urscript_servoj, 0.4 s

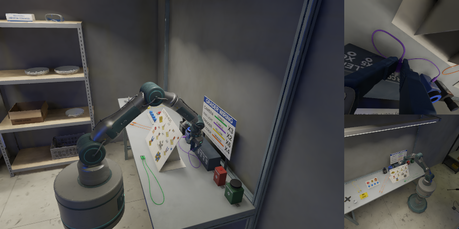R joints -26 48 86 23 42 -24, 595 344 104, -1 28 -96, -54 80 24, 10. Torso joints 281. Base. Camera 391 -910 957, 4 90 -43, 100 -3 3
servoj([-0.4494, 0.8305, 1.4927, 0.3973, 0.7386, -0.4105])
rq_move(226)
set_torso([0.281])
set_base([0.000, 0.000, 0.0000])

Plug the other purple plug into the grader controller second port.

servoj([-0.5087, 0.9309, 1.4300, 0.4993, 0.7333, -0.1992])
rq_move(254)
set_base([0.000, 0.000, 0.0001])
